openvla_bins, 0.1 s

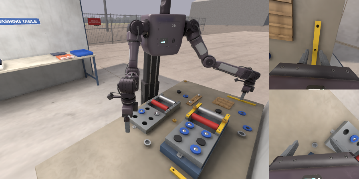R -29 165 643, 1 88 48, 8 -48 87, 110. L 934 71 1078, 0 88 48, 73 -33 60, 35. Base. Camera 619, 0 -88 -48

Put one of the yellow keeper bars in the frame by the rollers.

128 128 128 128 128 128 255 128 132 131 128 128 128 82 128 128 128
